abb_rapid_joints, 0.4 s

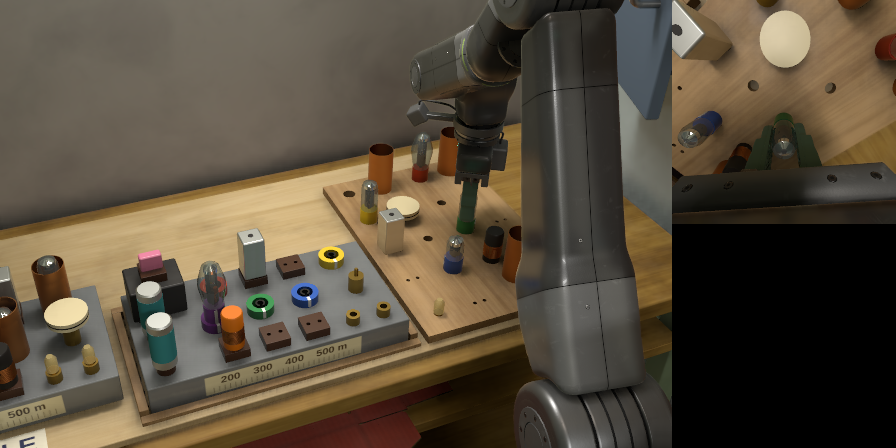R joints 17 38 85 0 57 -67, 524 -208 867, 0 0 -100, 77 -64 0, 24. Torso joints 375. Base. Camera -268 468 1575, 70 -40 -59, -49 -87 1
MoveAbsJ [16.7,37.8,84.5,-0.1,57.3,-66.8], vmax, fine, tool0;
g_MoveTo 24.3;
Set_torso [374.9];
Set_base [0.0,0.0,0.0];

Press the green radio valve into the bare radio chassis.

MoveAbsJ [16.5,35.7,83.4,0.0,60.7,-65.6], vmax, fine, tool0;
g_MoveTo 0.0;
